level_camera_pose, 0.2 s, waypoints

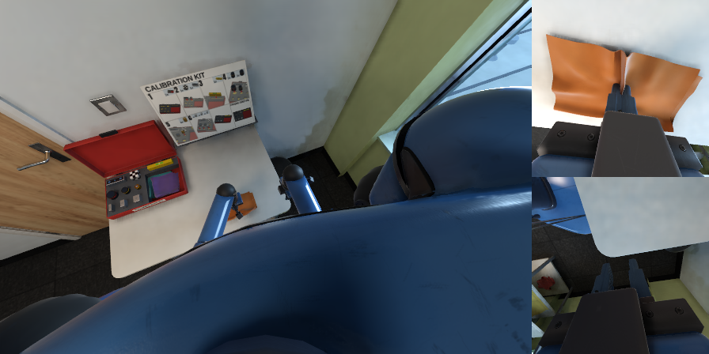R 100 837 284, 0 100 0, -38 0 93, 28. L -160 928 245, 0 100 0, 94 0 35, 3. Base. Head -22 66. Camera 942, 0 91 41, 100 0 0
R525709321500600500462500593028 L460732311500600500594500535003 B500500500 E500500

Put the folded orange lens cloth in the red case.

R525709321500600500461500592028 L460728311500600500593500536005 E500498
